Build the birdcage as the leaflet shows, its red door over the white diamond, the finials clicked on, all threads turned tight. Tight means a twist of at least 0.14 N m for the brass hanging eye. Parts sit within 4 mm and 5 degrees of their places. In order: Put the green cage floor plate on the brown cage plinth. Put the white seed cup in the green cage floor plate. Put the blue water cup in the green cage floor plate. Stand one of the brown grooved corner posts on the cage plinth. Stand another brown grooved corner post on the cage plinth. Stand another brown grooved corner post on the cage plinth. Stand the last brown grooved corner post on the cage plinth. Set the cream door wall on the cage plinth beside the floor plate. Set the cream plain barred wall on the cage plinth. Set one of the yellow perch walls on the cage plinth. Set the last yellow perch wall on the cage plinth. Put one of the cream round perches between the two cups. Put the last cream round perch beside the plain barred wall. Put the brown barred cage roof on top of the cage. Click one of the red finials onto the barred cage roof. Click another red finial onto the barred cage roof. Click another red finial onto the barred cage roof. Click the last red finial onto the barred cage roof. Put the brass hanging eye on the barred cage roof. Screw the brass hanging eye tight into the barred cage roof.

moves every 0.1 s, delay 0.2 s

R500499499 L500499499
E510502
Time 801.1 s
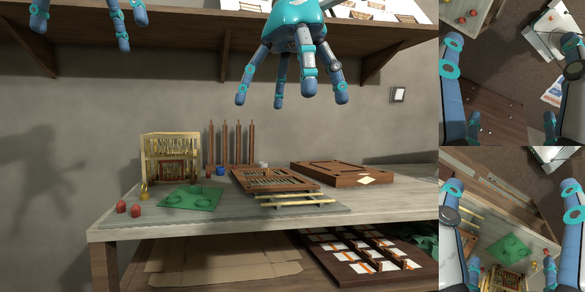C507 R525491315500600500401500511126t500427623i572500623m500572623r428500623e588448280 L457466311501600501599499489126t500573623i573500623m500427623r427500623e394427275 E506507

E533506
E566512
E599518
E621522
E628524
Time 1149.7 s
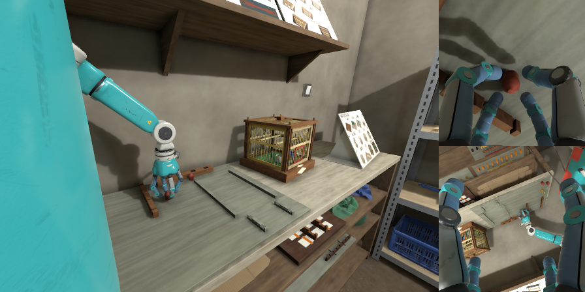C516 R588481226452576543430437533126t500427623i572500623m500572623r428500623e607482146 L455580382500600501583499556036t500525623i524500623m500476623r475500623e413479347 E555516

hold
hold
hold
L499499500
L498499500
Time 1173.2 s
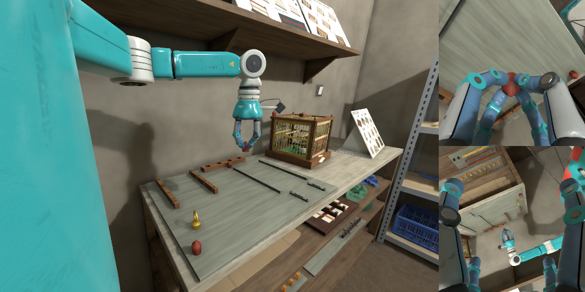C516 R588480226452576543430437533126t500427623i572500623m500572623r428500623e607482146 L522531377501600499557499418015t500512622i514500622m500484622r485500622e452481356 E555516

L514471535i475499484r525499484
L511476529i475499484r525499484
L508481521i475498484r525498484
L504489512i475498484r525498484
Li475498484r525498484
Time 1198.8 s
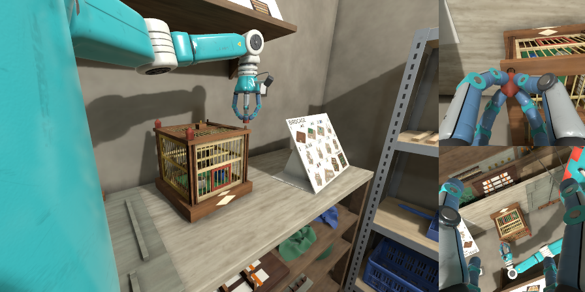C516 R588480226452576543430437533126t500427623i572500623m500572623r428500623e607482146 L522517396501600501482501402015t500512623i514500623m500483622r486500622e462475355 E555516

L499504500i476495484m499527482r525495483
L499505499i476495484m499527482r525495483
L499505499i476495484m499527482r525495483
L499503499i476495484m499527482r525495483
Lt500487493i476495484m499527482r525495483
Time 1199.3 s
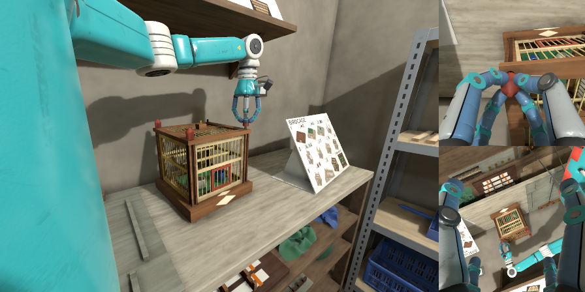C516 R588480226452576543430437533126t500427623i572500623m500572623r428500623e607482146 L522520396501600500482500402015t500512622i514500622m500483622r486500622e462476355 E555516

Li476495484m499527482r525495483
Li476495484m499527482r525495483
L499499500t500483490i472495480m499533475r529495478
L499503500t500477484i465496470m499539465r536496469
L499507500t500476483i464496469m499540464r536496467
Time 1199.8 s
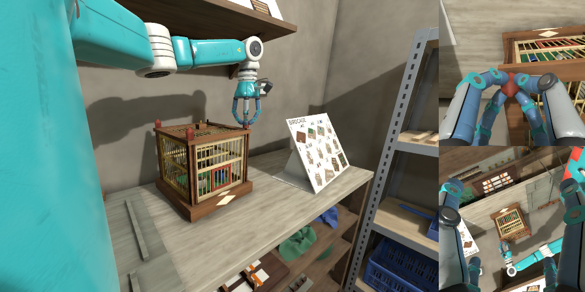C516 R588480226452576543430437533126t500427623i572500623m500572623r428500623e607482146 L522521396501600500482500402015t500512623i514500622m500483622r486500622e462477355 E555516

L499509499i464496469m499540464r536496468
L499511499i464496469m499538468r536496468
L499511500499500501500i464496469m499538468r536496468
L499511501t500477484i464496469m499538467r536496468
Lt500474479i464500468m500537470r535500469
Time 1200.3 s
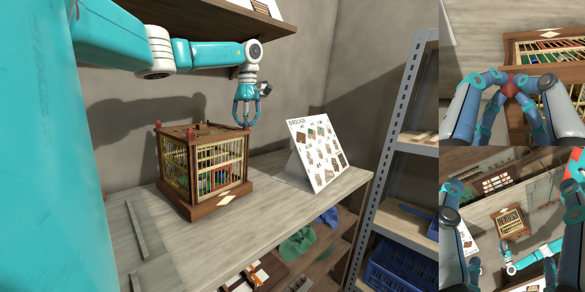C515 R588480226452576543430437533126t500427623i572500623m500572623r428500623e608482146 L522522396502600500482501402014t500511622i514500622m500483622r486500621e462478356 E555516

L499510500
L499507500
L498503500
L499499500
L499496500
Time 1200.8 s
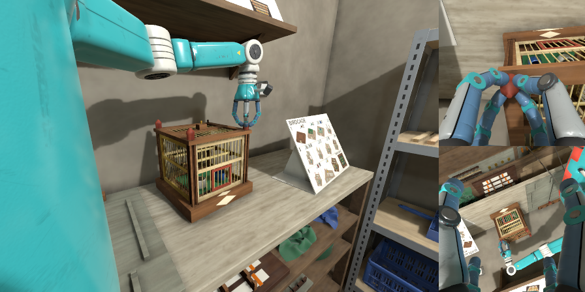C515 R588480226452576543430437533126t500427623i572500623m500572623r428500623e608482146 L522522396501600500482500402014t500510622i514500622m500483622r487500621e462477356 E555516

hold
L499496499
hold
hold
hold
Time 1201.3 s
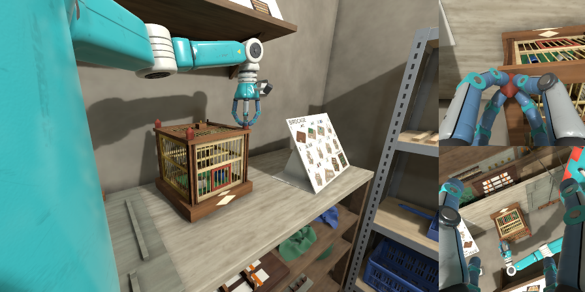C516 R588480226452576543430437533126t500427623i572500623m500572623r428500623e607482146 L522522396501600499482499402014t500510622i514500622m500483622r487500621e462477355 E555516

hold
hold
Lt500485490i477500485m500524486r523500485
Lt500498499i497500499m500503499r503500499
Lt500501500i501500500m500499500r499500500
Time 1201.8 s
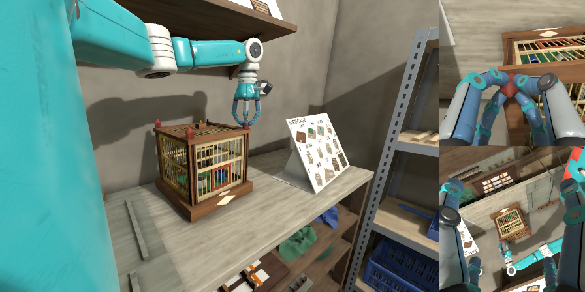C516 R588480226452576543430437533126t500427623i572500623m500572623r428500623e607482146 L522522396501600499482499402014t500510622i514500622m500483622r487500621e462477355 E555516

Lt500502500i502500500m500498500r498500500
Lt500503499i503500499m500497499r497500499
Lt500509500i506500500m500494500r494500500
Lt500509500i507500500m500493500r493500500
Lt500507501m500497501r495500501
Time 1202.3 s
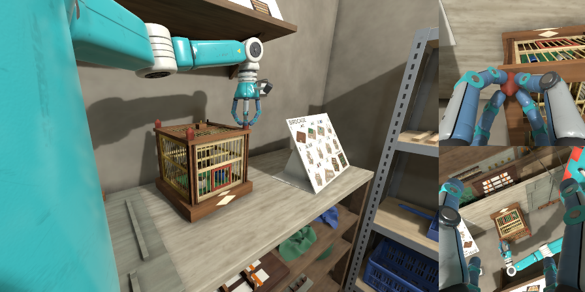C516 R588480226452576543430437533126t500427623i572500623m500572623r428500623e607482146 L522521396501600499482499402021t500514622i517500622m500479622r483500622e462477355 E555516

Lt500504501m500501501r497500501
Li502500501m500502501r498500501
L499496499
L499490499
L499486500
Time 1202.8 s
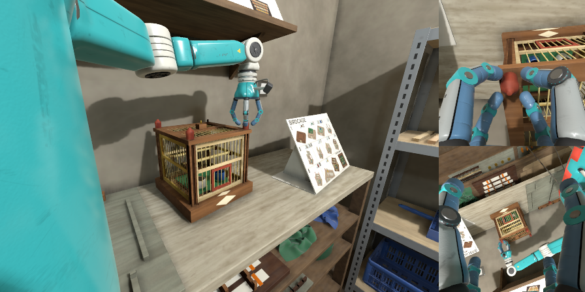C516 R588480226452576543430437533126t500427623i572500623m500572623r428500623e607482146 L522521396501600499482499402034t500523623i524500623m500476623r477500623e462477355 E555516

L499486500
L499488500
hold
hold
L500499499
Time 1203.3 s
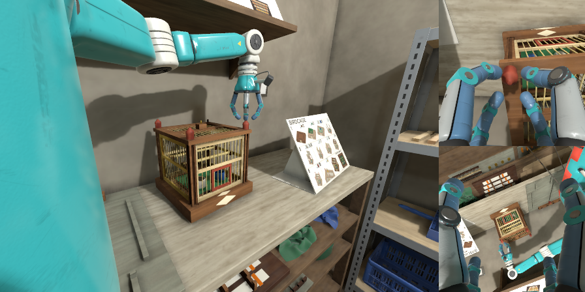C516 R588480226452576543430437533126t500427623i572500623m500572623r428500623e607482146 L522515396501600499482499402033t500523623i524500623m500476623r477500623e463474355 E555516

hold
L497498501t500496500i494500500m500506500r505500500
L490497504
L484496510t500496500i494500500m500506500r505500500
L483497518t500496500i494500499m500505499r505500500
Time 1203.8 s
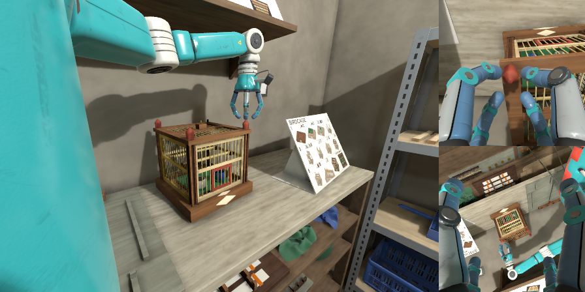C516 R588480226452576543430437533126t500427623i572500623m500572623r428500623e607482146 L521515396501600499482499402029t500522623i522500624m500479624r478500623e462474355 E555516

L486499520t500496500r504500500
L491500517t500498499i495500498m500505498r505500498
L494499512t500490495i484500492m500516492r515500492
Lt500498499i497500498m500503498r504500498
Lt500492497i490500495m500510495r511500495
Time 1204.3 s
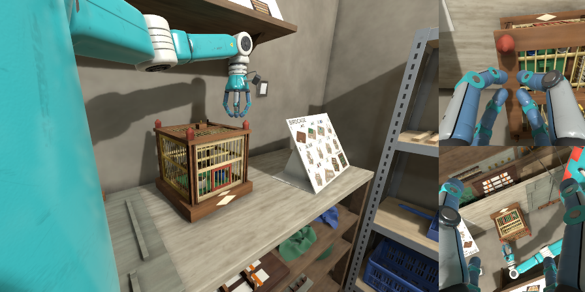C516 R588480226452576543430437533126t500427623i572500623m500572623r428500623e607482146 L514515405501600499482499402017t500516622i514500622m500486622r485500622e464473355 E555516

Lt500489494i486500491m500514491r515500491
Li484500490m500516490r516500490
L498499500t500506504i509500505m500492505r491500505 B498500499
B491500499
B481500499
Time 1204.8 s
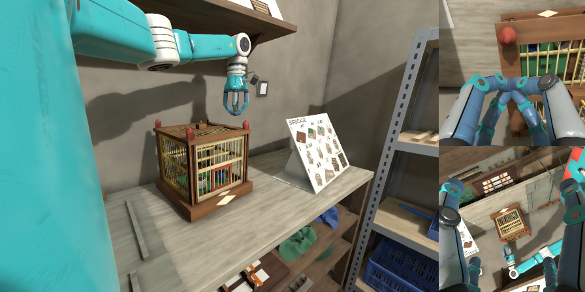C516 R588480226452576543430437533126t500427623i572500623m500572623r428500623e607482145 L514515406501600499482499402001t500508619i506500618m500493619r494500618e463473355 E555516

Lt500503501m500496501 B470500498
B460501497
B452501496
B445501497
B439501497
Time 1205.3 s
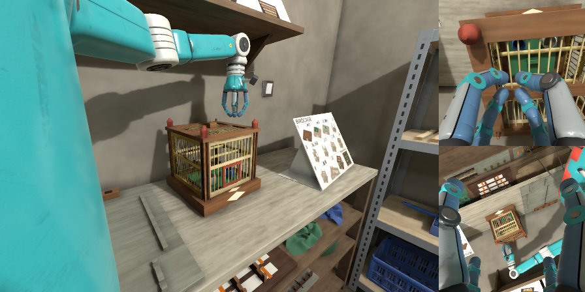C516 R588480226452576543430437533126t500427623i572500623m500572623r428500623e605482144 L513515406501600499482499402016t500515623i515500623m500485623r485500623e461473353 E555516

B435501498
L498497498 B434500499
B434500499
B437500499
B442500499
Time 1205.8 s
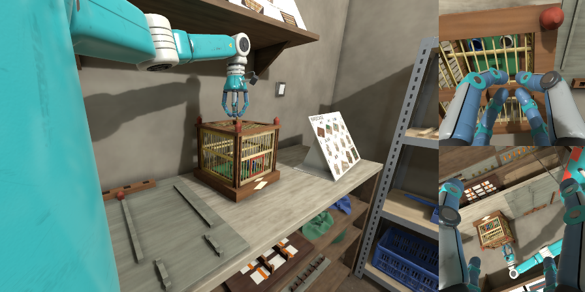C516 R588480226452576543430437533126t500427623i572500623m500572623r428500623e605482144 L514515406501600499482499402016t500515623i515500623m500485623r485500623e461473353 E555516

B448500499
B455500499
B464500499
B474500499
B485500499
